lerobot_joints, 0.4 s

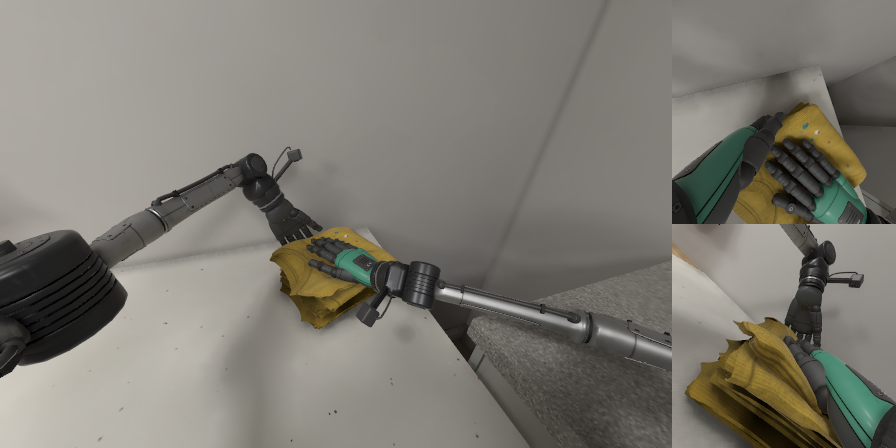R joints 76 46 -86 102 30 -20 46, 593 -17 847, 36 33 -87, 65 59 49, 30, tips 55 104 74, 27 143 97, 5 153 101, -17 145 97, -39 122 87. L joints 93 14 -77 39 107 -82 54, 631 17 922, -54 -68 -49, -65 -4 76, 30, tips 56 -104 74, 27 -144 97, 4 -154 102, -17 -145 98, -40 -123 85. Torso joints 202. Base. Head -2 22. Camera 172 -3 1271, 85 -3 -53, -3 -100 1
{"right_j1.pos": 76.4, "right_j2.pos": 45.7, "right_j3.pos": -85.9, "right_j4.pos": 101.7, "right_j5.pos": 29.7, "right_j6.pos": -20.0, "right_j7.pos": 46.0, "right_grip.pos": 31, "right_thumb_x.pos": 55.1, "right_thumb_y.pos": 103.8, "right_thumb_z.pos": 74.4, "right_index_x.pos": 26.7, "right_index_y.pos": 143.5, "right_index_z.pos": 96.8, "right_middle_x.pos": 4.5, "right_middle_y.pos": 153.3, "right_middle_z.pos": 101.4, "right_ring_x.pos": -17.2, "right_ring_y.pos": 144.9, "right_ring_z.pos": 97.2, "right_little_x.pos": -39.3, "right_little_y.pos": 121.6, "right_little_z.pos": 87.0, "left_j1.pos": 93.1, "left_j2.pos": 13.9, "left_j3.pos": -76.7, "left_j4.pos": 39.0, "left_j5.pos": 106.5, "left_j6.pos": -81.7, "left_j7.pos": 54.2, "left_grip.pos": 31, "left_thumb_x.pos": 55.6, "left_thumb_y.pos": -103.9, "left_thumb_z.pos": 74.5, "left_index_x.pos": 26.6, "left_index_y.pos": -143.6, "left_index_z.pos": 96.8, "left_middle_x.pos": 4.3, "left_middle_y.pos": -153.8, "left_middle_z.pos": 102.1, "left_ring_x.pos": -17.3, "left_ring_y.pos": -144.7, "left_ring_z.pos": 97.6, "left_little_x.pos": -39.6, "left_little_y.pos": -123.0, "left_little_z.pos": 84.8, "t1.pos": 202.2, "forward.pos": 0.0, "left.pos": 0.0, "turn_left.pos": 0.0, "pan.pos": -1.9, "tilt.pos": 22.0}

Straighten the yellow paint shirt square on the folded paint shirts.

{"right_j1.pos": 77.1, "right_j2.pos": 45.7, "right_j3.pos": -86.1, "right_j4.pos": 102.0, "right_j5.pos": 30.4, "right_j6.pos": -20.4, "right_j7.pos": 45.8, "right_grip.pos": 30, "right_thumb_x.pos": 55.3, "right_thumb_y.pos": 103.6, "right_thumb_z.pos": 74.5, "right_index_x.pos": 26.6, "right_index_y.pos": 142.7, "right_index_z.pos": 97.6, "right_middle_x.pos": 4.3, "right_middle_y.pos": 152.7, "right_middle_z.pos": 102.5, "right_ring_x.pos": -16.9, "right_ring_y.pos": 144.7, "right_ring_z.pos": 97.4, "right_little_x.pos": -39.8, "right_little_y.pos": 124.0, "right_little_z.pos": 83.7, "left_j1.pos": 93.1, "left_j2.pos": 13.9, "left_j3.pos": -76.7, "left_j4.pos": 38.9, "left_j5.pos": 106.6, "left_j6.pos": -81.7, "left_j7.pos": 54.1, "left_grip.pos": 31, "left_thumb_x.pos": 55.7, "left_thumb_y.pos": -104.2, "left_thumb_z.pos": 74.5, "left_index_x.pos": 26.6, "left_index_y.pos": -143.6, "left_index_z.pos": 96.8, "left_middle_x.pos": 4.5, "left_middle_y.pos": -153.0, "left_middle_z.pos": 101.4, "left_ring_x.pos": -18.0, "left_ring_y.pos": -144.2, "left_ring_z.pos": 97.9, "left_little_x.pos": -39.5, "left_little_y.pos": -123.5, "left_little_z.pos": 84.4, "t1.pos": 202.1, "forward.pos": 0.1, "left.pos": 0.0, "turn_left.pos": 0.0, "pan.pos": -2.0, "tilt.pos": 22.1}
